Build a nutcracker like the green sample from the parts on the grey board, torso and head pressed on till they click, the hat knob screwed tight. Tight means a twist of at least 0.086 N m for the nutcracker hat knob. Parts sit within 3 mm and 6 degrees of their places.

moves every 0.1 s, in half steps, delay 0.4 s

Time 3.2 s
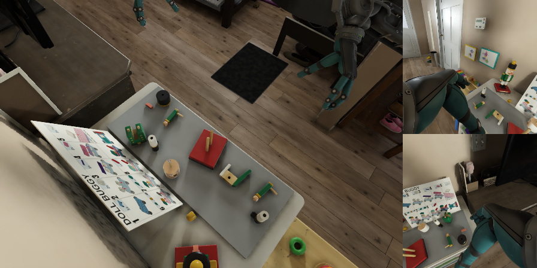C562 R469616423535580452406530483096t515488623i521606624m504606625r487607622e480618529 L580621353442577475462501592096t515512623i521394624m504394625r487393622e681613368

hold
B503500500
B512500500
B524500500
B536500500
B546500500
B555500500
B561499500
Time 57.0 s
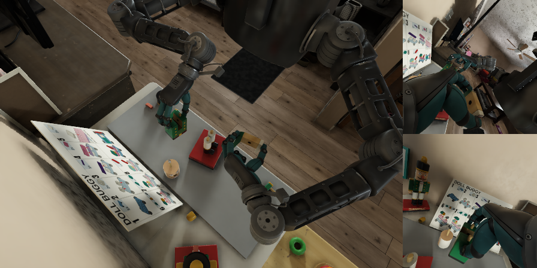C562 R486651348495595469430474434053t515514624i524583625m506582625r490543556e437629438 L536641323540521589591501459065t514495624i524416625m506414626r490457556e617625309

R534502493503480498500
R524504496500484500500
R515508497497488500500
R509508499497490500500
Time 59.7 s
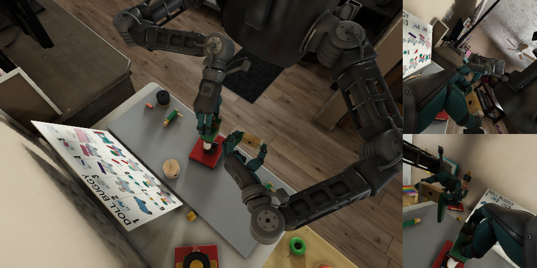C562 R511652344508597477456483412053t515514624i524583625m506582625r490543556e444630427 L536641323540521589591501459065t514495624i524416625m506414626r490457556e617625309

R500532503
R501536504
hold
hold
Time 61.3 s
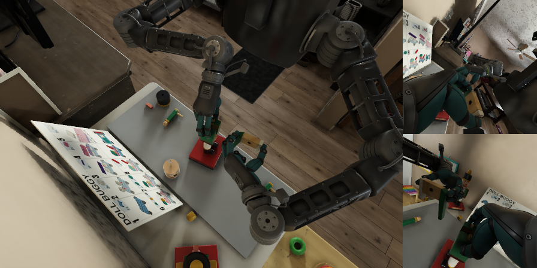C562 R511655344509597477457483412052t516516624i524583625m506583625r490543556e443632428 L536641323540521589591501459065t514495624i524416625m506414626r490457556e617625309

hold
hold
R500500500t503535491i499481498m500482496
Rt501512499i500493500m500494499
Rt500499500i500501500m500501500
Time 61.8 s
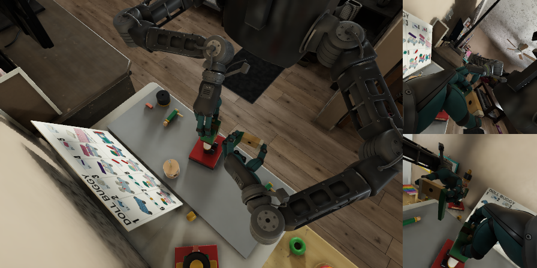C562 R511654344508597477456483412053t516515624i523583625m505582625r490543556e443631428 L536641323540521589591501459065t514495624i524416625m506414626r490457556e617625309

Rt500497500i500503500m500503500
Rt500496499i500505500m500505500
Rt500485500i500513500m500513500r500498504
Rt500488500i500510500m501510500r500497506
Rt500494501i500502500m501502500r500498508
Rt500501500i500495500
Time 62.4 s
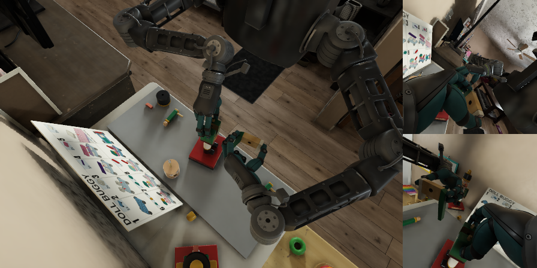C562 R511654344508597477456483412059t515512624i523586625m505585625r490543556e443631428 L536641323540521589591501459065t514495624i524416625m506414626r490457556e617625309

Rr500500504
hold
Rm500499500
hold
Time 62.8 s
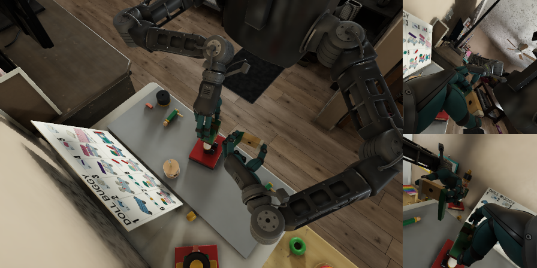C562 R511654344508597477456483412079t515500624i523594626m506594626r490540563e443631428 L536641323540521589591501459065t514495624i524416625m506414626r490457556e617625309

L500498500
R495492503498492501500 L497488502e501506502
R489482505497484502500 L492474506e496510501
R480476509496478505500 L486464512
R470476513495474506500 L482454513e492500499
R460482516491470509500 L475442517e484508499
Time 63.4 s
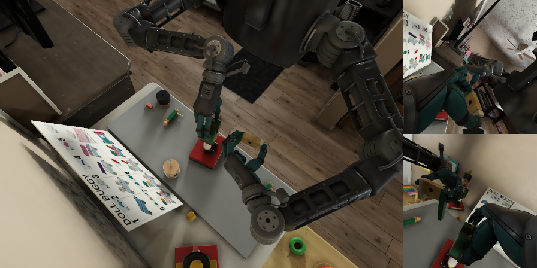C562 R511654344508597477457483411074t515502624i523591626m506591626r490540566e443631428 L536640323540521589591501459065t514495624i524416625m506414626r490457556e617625309

R452486519491468511500 L467432523e474514498
R444492522490466514500 L459426529e466518500
R440496522490466514500 L454424532e451522500
R436504523493466515500 L446432538e440522501
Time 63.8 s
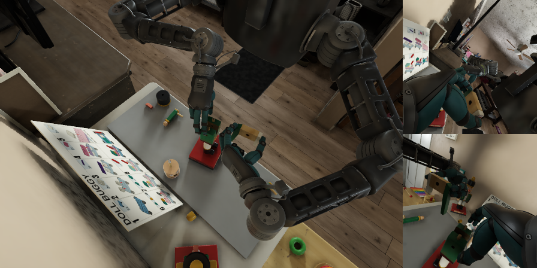C562 R506649346509596475474478406074t515502624i524591626m506591626r490540566e439629435 L533632325540521589591501459065t514495624i524416625m506414626r490457556e616626309

R434510524495466513500 L439450542e435526504
R433514522496464512500 L443498540e444536510
R433514520497464509500 L451546534
R438516519496464508500 L467580526
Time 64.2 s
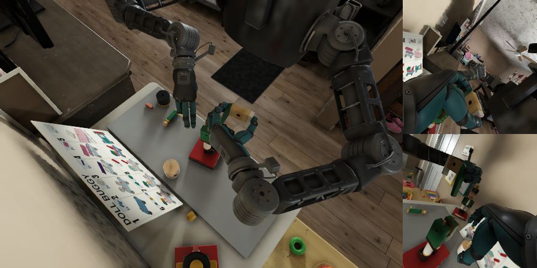C562 R494648351506595470500470405074t515502624i524591626m506591626r490540566e432626454 L524616332540521589591501459065t515495624i524416625m506414626r490457556e609629309

R442516518495464506500 L481590515
R448516517493464505500 L492584506
R453514513491464504500 L497570502
R465510510492468506500 L498554501e506514505
